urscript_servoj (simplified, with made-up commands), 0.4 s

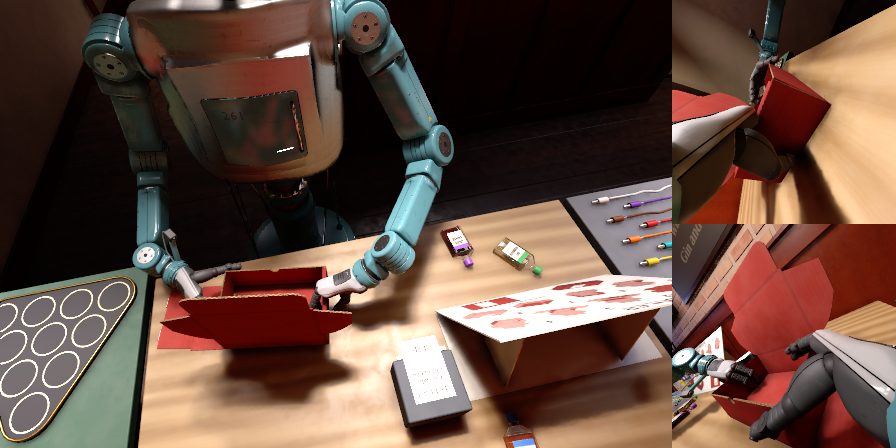R joints 1 15 -7 89 106 -49 -24, 421 -88 72, -5 97 -22, 98 9 15, 96, tips 15 -15 121, 21 109 123, 4 109 124. L joints 26 31 -35 90 79 -51 -87, 482 113 18, 39 -23 -89, 7 97 -22, 3, tips 15 -41 122, 21 -59 124, 4 -60 125. Torso joints 277. Base. Camera 785 152 808, -57 0 -82, 8 100 -6
right: servoj([0.0168, 0.2626, -0.1273, 1.5606, 1.8517, -0.8583, -0.4178])
right: rq_move(0)
right: set_thumb([0.015, -0.015, 0.121])
right: set_index([0.021, 0.109, 0.123])
right: set_middle([0.004, 0.109, 0.124])
left: servoj([0.4623, 0.5430, -0.6165, 1.5714, 1.3770, -0.8847, -1.5205])
left: rq_move(246)
left: set_thumb([0.015, -0.041, 0.122])
left: set_index([0.021, -0.059, 0.124])
left: set_middle([0.004, -0.060, 0.125])
set_torso([0.277])
set_base([0.000, 0.000, 0.0000])

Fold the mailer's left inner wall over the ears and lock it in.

right: servoj([0.0210, 0.2631, -0.1311, 1.5524, 1.8494, -0.8569, -0.4054])
right: set_middle([0.002, 0.108, 0.124])
left: servoj([0.3050, 0.5342, -0.5504, 1.6095, 1.4550, -0.6706, -1.7688])
left: rq_move(255)
left: set_thumb([0.020, -0.069, 0.107])
left: set_index([0.020, -0.040, 0.115])
left: set_middle([0.005, -0.047, 0.119])
set_base([0.000, 0.000, -0.0002])
